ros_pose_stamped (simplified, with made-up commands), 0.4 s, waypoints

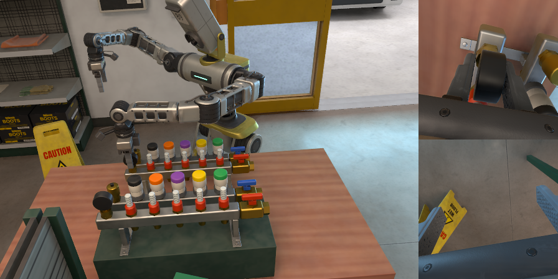R 321 -440 1099, 0 0 -100, 65 76 0, 110. L 546 44 1000, 0 0 -100, -70 -71 0, 31. Base. Camera 1109 989 1759, -61 -58 -54, -67 74 -5
right_pose: {position: {x: 0.3207, y: -0.4399, z: 1.0986}, orientation: {x: -0.344, y: -0.939, z: -0.001, w: 0.000}}
right_gripper: {position: 0.1100}
left_pose: {position: {x: 0.5464, y: 0.0436, z: 0.9998}, orientation: {x: 0.925, y: -0.380, z: -0.001, w: 0.000}}
left_gripper: {position: 0.0314}
base: {forward: 0.0000, left: 0.0000, turn_left: 0.000}

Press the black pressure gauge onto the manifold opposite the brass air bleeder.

right_pose: {position: {x: 0.3207, y: -0.4399, z: 1.0984}, orientation: {x: -0.340, y: -0.940, z: 0.003, w: 0.000}}
left_pose: {position: {x: 0.5464, y: 0.0436, z: 1.0216}, orientation: {x: 0.925, y: -0.381, z: 0.001, w: -0.002}}
